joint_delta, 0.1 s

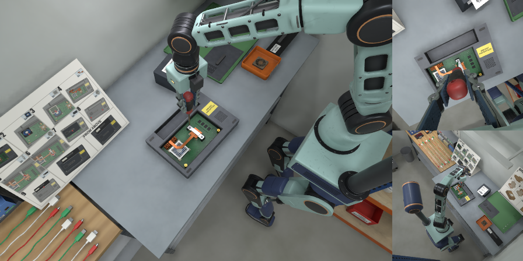R joints -40 22 -14 94 6 65 38, 462 241 202, 0 -1 -100, -23 -97 1, 31. Torso joints 355. Base. Camera 177 574 884, 27 -36 -89, -79 -61 0

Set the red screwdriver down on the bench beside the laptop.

R518503539486468518327469 B500500500
